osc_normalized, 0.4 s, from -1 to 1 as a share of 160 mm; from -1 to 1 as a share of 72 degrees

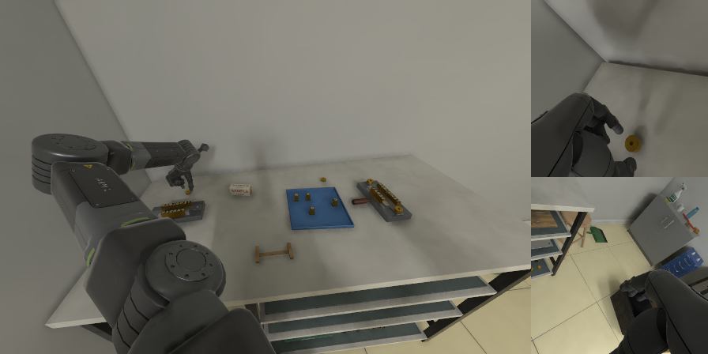R 319 -387 242, 0 0 -100, 100 0 0, 96, tips 15 -12 123, 21 106 124, 4 106 125, -13 107 122, -28 104 102. L 119 798 41, -1 0 -100, 47 -88 0, 21, tips 15 -22 124, 15 -72 126, 6 -43 74, -10 -40 66, -21 -39 59. Base. Head 56 32. Camera 82 75 501, 43 70 -57, 82 -57 -7

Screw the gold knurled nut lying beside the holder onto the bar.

[0.001, 0.002, 0.001, 0.000, 0.000, 0.000, -1.00, 0.000, 0.000, 0.000, 0.000, 0.000, 0.000, 0.000, 0.000, 0.000, 0.000, 0.000, 0.000, 0.000, 0.000, 0.000, -0.006, 0.034, -0.120, 0.004, -0.004, 0.000, 0.56, 0.000, 0.000, 0.000, 0.000, 0.000, 0.000, 0.000, 0.000, 0.000, 0.000, 0.000, 0.000, 0.000, 0.000, 0.000, 0.000, 0.000, 0.000, 0.000, 0.000]
